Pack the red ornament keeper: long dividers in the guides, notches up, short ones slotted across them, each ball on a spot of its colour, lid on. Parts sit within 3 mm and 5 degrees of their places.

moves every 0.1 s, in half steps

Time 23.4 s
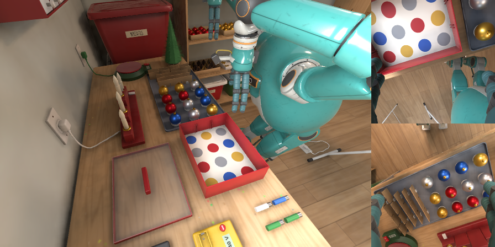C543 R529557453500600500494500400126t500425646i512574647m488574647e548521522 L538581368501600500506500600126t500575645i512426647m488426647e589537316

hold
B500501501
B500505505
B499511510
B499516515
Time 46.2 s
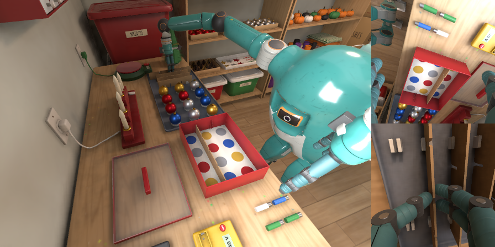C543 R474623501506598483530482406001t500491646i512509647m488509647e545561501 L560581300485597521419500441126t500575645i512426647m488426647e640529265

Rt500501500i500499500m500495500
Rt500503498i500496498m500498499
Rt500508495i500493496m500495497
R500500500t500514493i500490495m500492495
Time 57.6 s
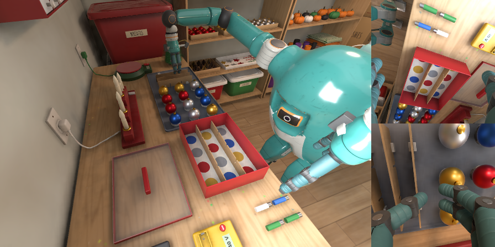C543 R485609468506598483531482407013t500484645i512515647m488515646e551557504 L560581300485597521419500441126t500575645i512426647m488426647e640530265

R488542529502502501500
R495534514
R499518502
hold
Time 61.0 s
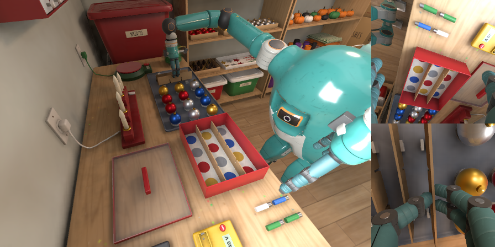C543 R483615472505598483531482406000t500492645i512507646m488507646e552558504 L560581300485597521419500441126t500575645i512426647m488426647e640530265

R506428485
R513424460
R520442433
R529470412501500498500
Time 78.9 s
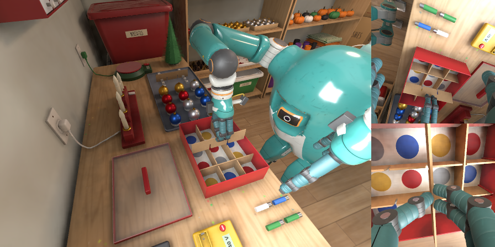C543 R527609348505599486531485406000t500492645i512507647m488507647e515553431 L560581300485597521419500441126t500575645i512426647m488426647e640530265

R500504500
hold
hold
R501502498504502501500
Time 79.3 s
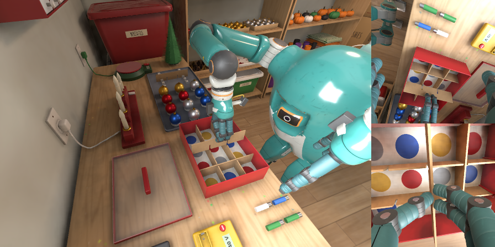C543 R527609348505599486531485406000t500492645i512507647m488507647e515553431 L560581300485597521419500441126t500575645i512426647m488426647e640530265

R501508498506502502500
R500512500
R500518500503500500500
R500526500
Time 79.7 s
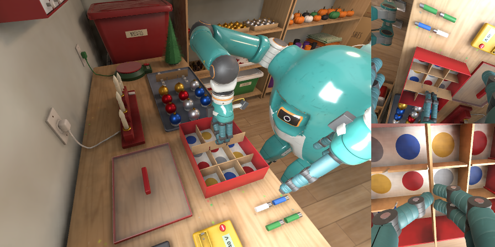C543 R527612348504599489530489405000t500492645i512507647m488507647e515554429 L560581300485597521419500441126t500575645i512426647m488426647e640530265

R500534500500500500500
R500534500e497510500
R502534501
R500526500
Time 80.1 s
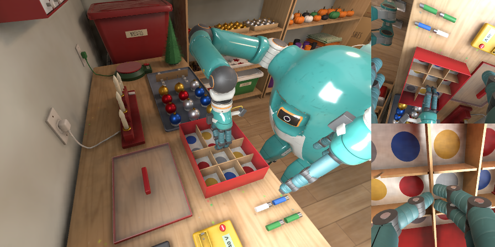C543 R527620348504599489530488405000t500492645i512507647m488507647e514557429 L560581300485597521419500441126t500575645i512426647m488426647e640530265

R500522500
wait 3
Rt500505498i500494498m500495498
Rt500501500i500499500m500499500
Rt500498500i500501500m500501500
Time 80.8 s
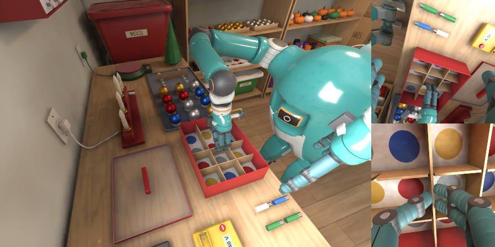C543 R527621348504599489530488405000t500491646i512508647m488508647e513558429 L560581300485597521419500441126t500575645i512426647m488426647e640530265

Rt500497500i500503500m500503500
R500502500t500496499i500504499m500504499
Rt500494500i500506500m500506500
Ri500505500m500505500
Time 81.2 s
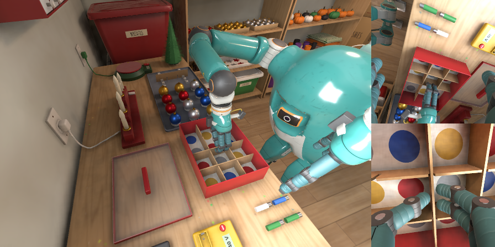C543 R527622348504599489530488405009t500486645i512513647m488513647e513558429 L560581300485597521419500441126t500575645i512426647m488426647e640530265

hold
hold
hold
R500492500
R500480500
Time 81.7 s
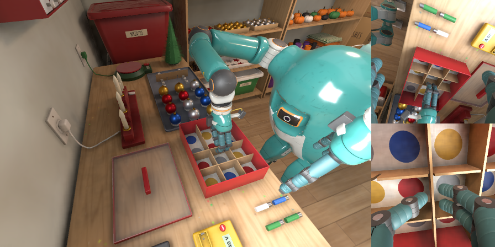C543 R527621348504599489530488405013t500484646i512515647m488515647e513558429 L560581300485597521419500441126t500575645i512426647m488426647e640530265

R500468500
R500458500
R495448514
R487444538
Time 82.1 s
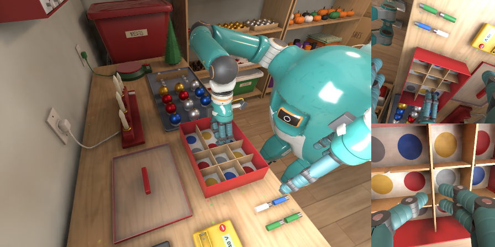C543 R526611350504599489530488405013t500484646i512515647m488515647e514554430 L560581300485597521419500441126t500575645i512426647m488426647e640530265

R478456563e505478566
R471478586e505492591
R466498599498500499500e508504603
R466502602e513510602
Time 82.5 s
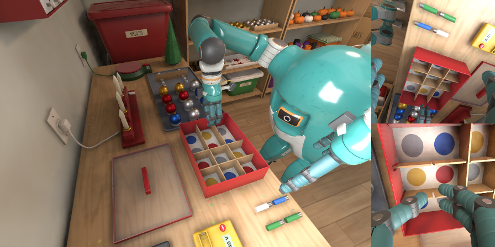C543 R520607369504599488530487406014t500484646i512515647m488515647e516552448 L560581300485597521419500441126t500575645i512426647m488426647e640530265

R465502604e522508601
R466500602e528506596
R465500601
R466500599
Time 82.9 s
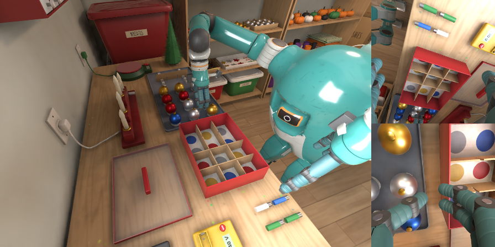C543 R512607390504599487530487406014t500484646i512515647m488515647e521554469 L560581300485597521419500441126t500575645i512426647m488426647e640529265

R465502601500500500500
R466500602
R466500602500500500500
R465500601
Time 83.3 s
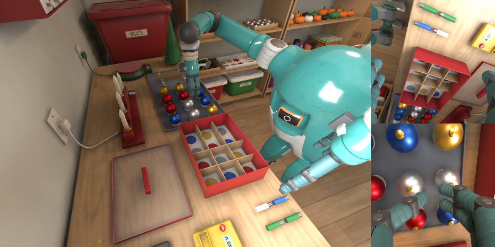C543 R505607412504599486530486406014t500484646i512515647m488515647e531556486 L560581300485597521419500441126t500575645i512426647m488426647e640529265

R465500604
R466500602498500499500
R466500602
R466500599
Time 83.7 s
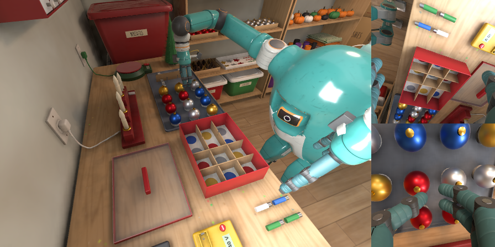C543 R497607434505599485530484406014t500484646i512515647m488515647e542557498 L560581300485597521419500441126t500575645i512426647m488426647e640529265

R465500601
R466500599
R465500604500500500500
R466500602
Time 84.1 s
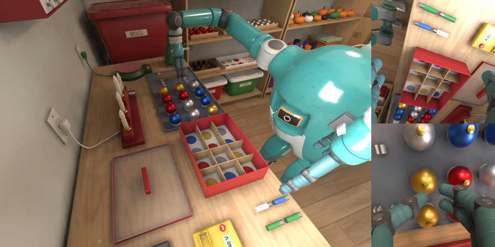C543 R489607456505599484530483406014t500484646i512515647m488515647e550557503 L560581300485597521419500441126t500575645i512426647m488426647e640529265

R467500600
R467500600500500500500
R466502602
R466502602
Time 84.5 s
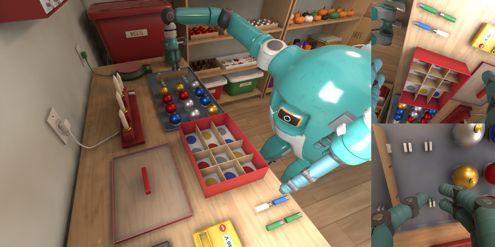C543 R482607477505598483530483406014t500484646i512515647m488515647e551558504 L560581300485597521419500441126t500575645i512426647m488426647e640529265

R469514592
R475534574500500500500
R484544545e489504494
R492538521
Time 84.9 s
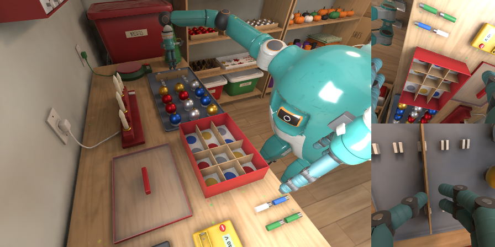C543 R477614491506598483530482406014t500484646i512515647m488515647e549560503 L560581300485597521419500441126t500575645i512426647m488426647e640529265

R496524505
hold
hold
hold
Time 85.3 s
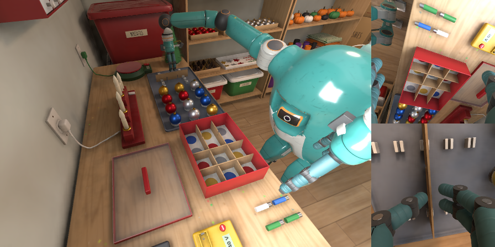C543 R477616491505598483530483406014t500484646i512515647m488515647e549560503 L560581300485597521419500441126t500575645i512426647m488426647e640529265

R502512501
R502522501
R502524501
R500520500
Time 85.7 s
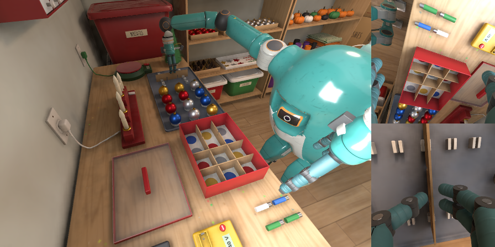C543 R477619491505598483530483406014t500484646i512515647m488515647e549560503 L560581300485597521419500441126t500575645i512426647m488426647e640529265

R500520500
R500518500
R500510500
hold
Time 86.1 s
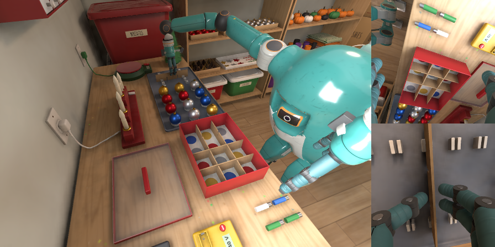C543 R477623491505598483530483406014t500484646i512515647m488515647e549561503 L560581300485597521419500441126t500575645i512426647m488426647e640529265

hold
Rt500505500i500494500m500494500
hold
Rt500505500i500494500m500494500
Rt500505500i500494500m500494500
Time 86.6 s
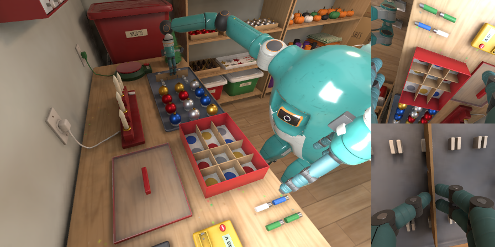C543 R477623491505598483530483406003t500489646i512509647m488509647e549561503 L560581300485597521419500441126t500575645i512426647m488426647e640529265

Rt500505500i500494500m500494500
Rt500501499i500498499m500498499
Rt500505497i500496497m500496497
R500502500t500510495i500493496m500493496
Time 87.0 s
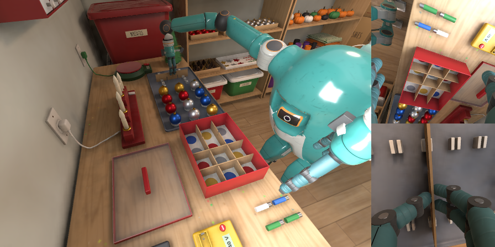C543 R477623491505598483530483406000t500490645i512507647m488507646e549561503 L560581300485597521419500441126t500575645i512426647m488426647e640529265

Rt500513494i500490496m500491496
Rm500491496
hold
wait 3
R500494500
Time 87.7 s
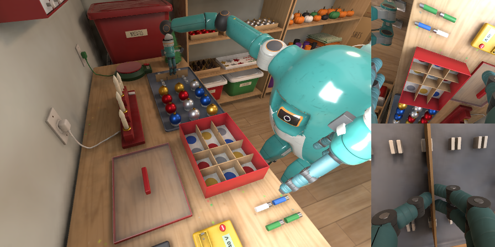C543 R477623491505598483530483406000t500491645i512507647m488507646e549561503 L560581300485597521419500441126t500575645i512426647m488426647e640529265

R500482500
R500472500
R500468500
R500456500
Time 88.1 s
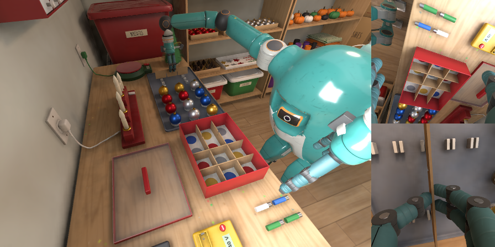C543 R477617491505598483530483406000t500491645i512506647m488507646e549560503 L560581300485597521419500441126t500575645i512426647m488426647e640529265

R501440498
R505428486
R512424464
R521440436501500498500
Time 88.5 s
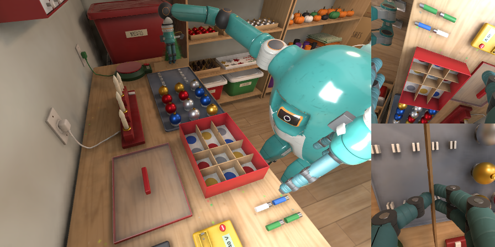C543 R479602486505599483530483406000t500491645i512506647m488507646e549558503 L560581300485597521419500441126t500575645i512426647m488426647e640529265

R529468412
R533492402501500498500
R534500398
R535500394
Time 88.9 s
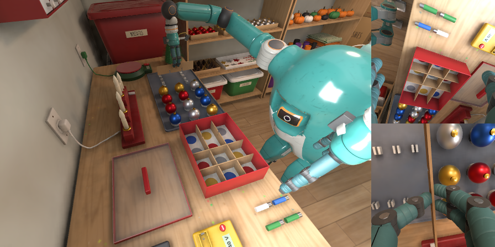C543 R486600465506599485530484406000t500491645i512506647m488507646e551557503 L560581300485597521419500441126t500575645i512426647m488426647e640529265

R533500395501500498500
R534500398e482490484
R535500396e477490480
R535498396
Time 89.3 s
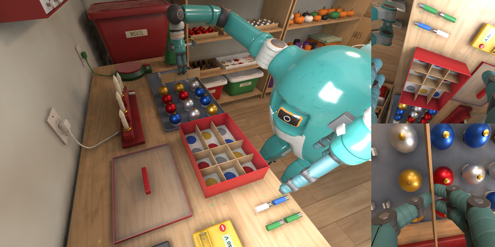C543 R493599446506599486530485406000t500491645i512506647m488507646e547555500 L560581300485597521419500441126t500575645i512426647m488426647e640530265

R535502396
R534500398
R534500398500500497500
R534500398
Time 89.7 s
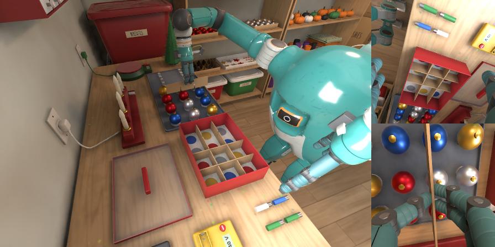C543 R502600421507599487530485406000t500491645i512506647m488507646e538555493 L560581300485597521419500441126t500575645i512426647m488426647e640530265

R535500396
R537500398500500500500e452488437
R535498396e454484431
R535500396501500498500
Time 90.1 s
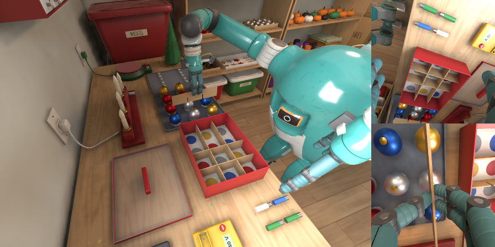C543 R510599399507599488530486406000t500491645i512506647m488507646e527553480 L560581300485597521419500441126t500575645i512426647m488426647e640529265

R535502396
R535500396
R534498398e470486410
R533500402
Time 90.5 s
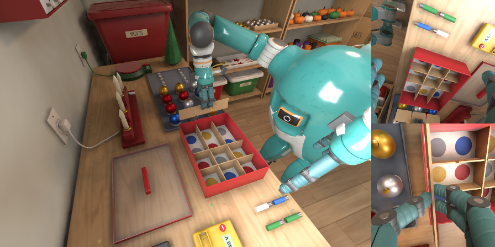C543 R517600377508599489530487405000t500491645i512506647m488507646e519551460 L560581300485597521419500441126t500575645i512426647m488426647e640529265

R531500408501500498500
R523508432
R513516462
R505518486
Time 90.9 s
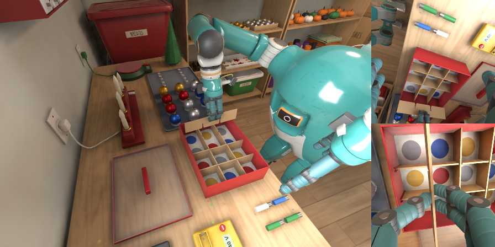C543 R522602364509599490529487405000t500491645i512506647m488507646e516551446 L560581300485597521419500441126t500575645i512426647m488426647e640529265

R502510497
hold
hold
hold
R498506499
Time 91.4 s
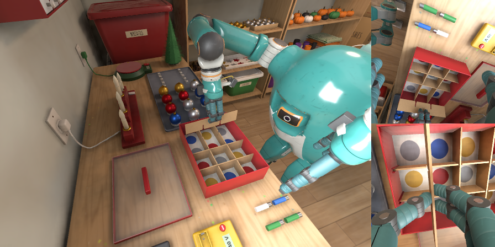C543 R522603364509599489529487405000t500491645i512506647m488507646e516551445 L560581300485597521419500441126t500575645i512426647m488426647e640529265

R498512499500500497500
R500516497
R498514499
R496512499
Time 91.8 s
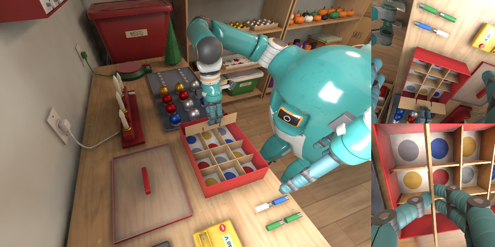C543 R522605364510599489529487405000t500491645i512506647m488507646e515553445 L560581300485597521419500441126t500575645i512426647m488426647e640529265

R494510498
R497510498
R500512500500500503500
R502512501498500506500e503492502
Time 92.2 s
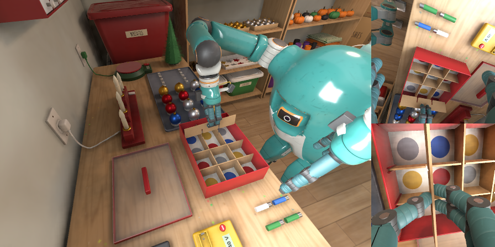C543 R521608364509599489529487405000t500491645i512506647m488507646e515554445 L560581300485597521419500441126t500575645i512426647m488426647e640529265

R504512501498500506500e502494507
R502512501498502506500
R502512501
R502508501
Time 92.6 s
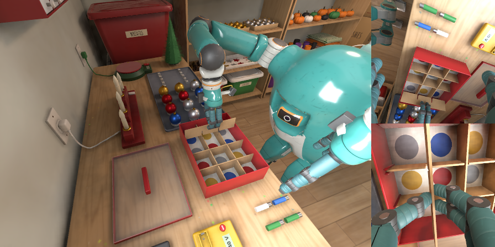C543 R522610364505599488529487405000t500491645i512506647m488507646e515554446 L560581300485597521419500441126t500575645i512426647m488426647e640529265

R500502500
hold
Ri500490495m500492497
hold
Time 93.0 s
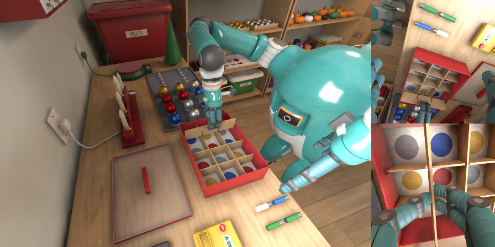C543 R522611364505599488529487405000t500491645i512506647m488507646e515554446 L560581300485597521419500441126t500575645i512426647m488426647e640529265

R500504500502498501500
R501508498503498500500
R503512500
R500516500
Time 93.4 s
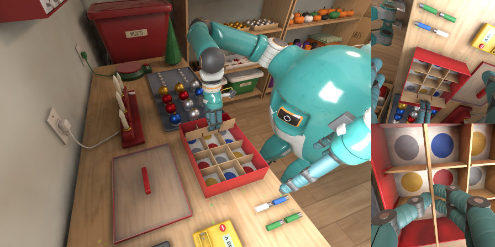C543 R522613364506599489530488405000t500491645i512506646m488507647e514554445 L560581300485597521419500441126t500575645i512426647m488426647e640529265

R499526502
R500534500
R501536498
R500536500
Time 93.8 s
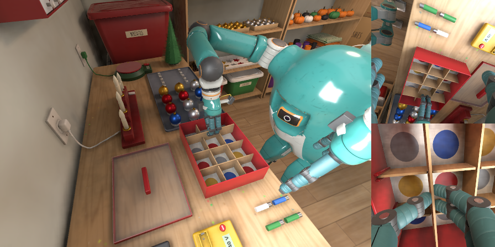C543 R522619364506599489530488405000t500491645i512506646m488507646e513558445 L560581300485597521419500441126t500575645i512426647m488426647e640529265

R502530501
R500522500
hold
hold
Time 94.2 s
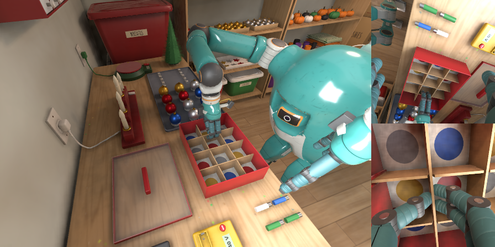C543 R522623364506599489530488405000t500492645i512506646m488507646e513560445 L560581300485597521419500441126t500575645i512426647m488426647e640529265

hold
Rt500509496i500493497m500494498
Rt500503499i500498499m500498499
Rt500499500i500501500m500501500
Rt500498500i500502500m500502500
Rt500497500i500503500m500503500
R500502500t500496500i500504500m500504500
Rt500488500i500513500m500512500
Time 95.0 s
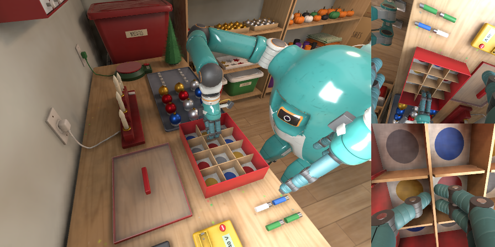C543 R522623364506599489530488405005t500488645i512510647m488510647e513560445 L560581300485597521419500441126t500575645i512426647m488426647e640529265

Rt500480500i500519500m500519500
Rt500475500i500524500m500521500
Rt500478500i500524500m500524500
Rt500486500
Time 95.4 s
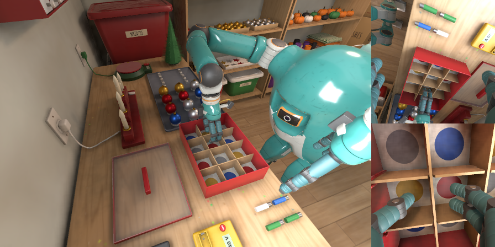C543 R522623364506599489530488405053t500463646i512534647m488533647e513560445 L560581300485597521419500441126t500575645i512426647m488426647e640529265

hold
Rt500496500
hold
R499498502t500497500
